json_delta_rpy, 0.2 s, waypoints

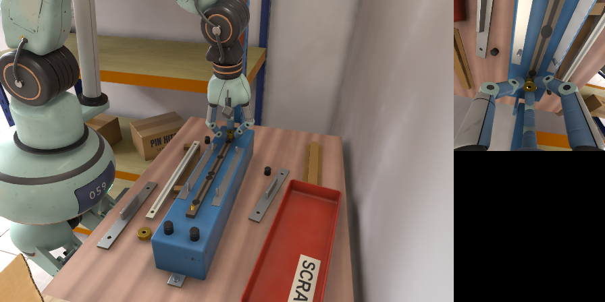R 371 107 106, -1 18 -98, -98 20 5, 20, tips 0 -18 146, 16 8 146, -15 9 147. Base. Camera 570 -490 453, -28 79 -54, 94 33 1

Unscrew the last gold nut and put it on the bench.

{"arm": {"position": {"x": 0.1, "y": -0.6, "z": 1.1}, "rotation": {"roll": 0.1, "pitch": 4.1, "yaw": -21.0}, "grip": 0.17, "thumb": {"thumb_x": 0.0, "thumb_y": -3.0, "thumb_z": 0.0}, "index": {"index_x": 2.0, "index_y": 2.0, "index_z": 0.0}, "middle": {"middle_x": -4.0, "middle_y": 0.0, "middle_z": 0.0}}, "base": {"forward": -0.6, "left": -0.4, "turn_left": 0.0}}
